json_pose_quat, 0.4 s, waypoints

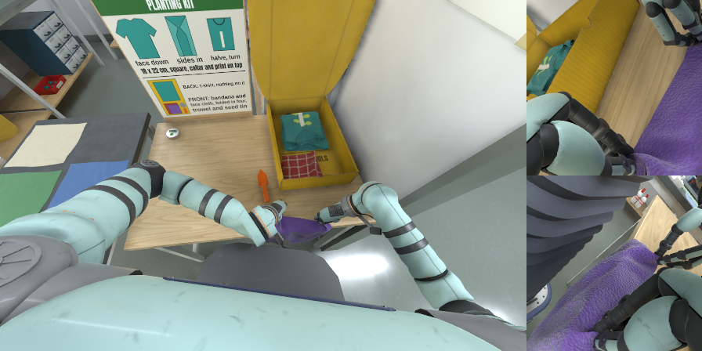R 295 -170 793, 0 0 -100, -16 99 0, 0, tips 12 33 105, 18 42 105, 3 39 104. L 291 -14 817, 0 0 -100, -92 39 0, 0, tips 12 -31 105, 18 -43 106, 4 -42 105. Base. Head 7 55. Camera 98 7 1412, 50 7 -86, 12 -99 -1
{"right": {"position": [0.295, -0.170, 0.793], "rotation": [0.001, 0.079, -0.997, 0.000], "gripper": 0.000, "thumb": [0.012, 0.033, 0.105], "index": [0.018, 0.042, 0.105], "middle": [0.003, 0.039, 0.104]}, "left": {"position": [0.291, -0.014, 0.817], "rotation": [0.002, 0.552, -0.834, 0.000], "gripper": 0.000, "thumb": [0.012, -0.031, 0.105], "index": [0.018, -0.043, 0.106], "middle": [0.004, -0.042, 0.105]}, "base": [0.000, 0.000, 0.000], "head": [0.116, 0.968]}

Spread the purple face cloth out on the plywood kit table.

{"right": {"position": [0.299, -0.165, 0.801], "rotation": [0.001, 0.077, -0.997, 0.000], "thumb": [0.014, 0.045, 0.101], "index": [0.016, 0.033, 0.101], "middle": [0.003, 0.038, 0.104]}, "left": {"position": [0.287, -0.008, 0.817], "rotation": [0.002, 0.553, -0.833, -0.001], "thumb": [0.014, -0.044, 0.101], "index": [0.017, -0.035, 0.103], "middle": [0.004, -0.039, 0.104]}, "base": [0.000, 0.000, -0.001]}
